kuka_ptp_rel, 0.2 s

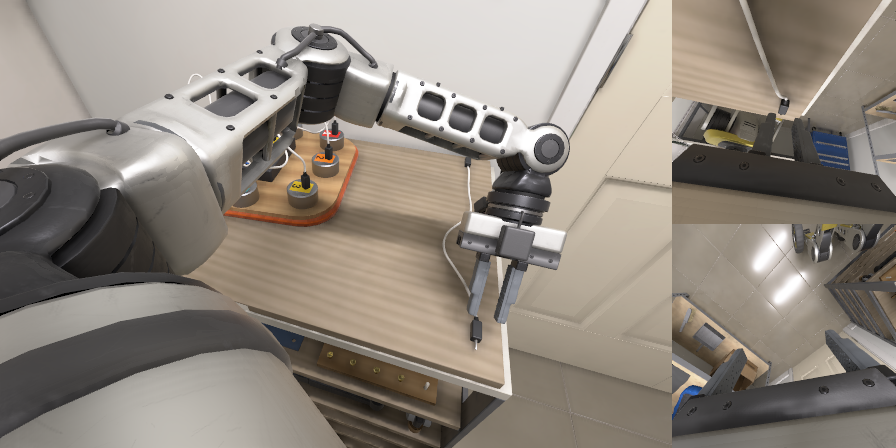R joints -6 116 27 105 -60 101 -154, 343 -381 292, 0 0 -100, 0 100 0, 110. L joints 92 32 -108 84 132 -83 -107, 390 95 61, -54 -31 -79, 50 -87 0, 24. Torso joints 347. Base. Head 49 44. Camera 95 62 424, 48 55 -69, 75 -66 0

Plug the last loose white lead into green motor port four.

L: PTP_REL {A1 -3.74, A2 -1.08, A3 0.87, A4 -4.43, A5 2.77, A6 -2.33, A7 -3.33}
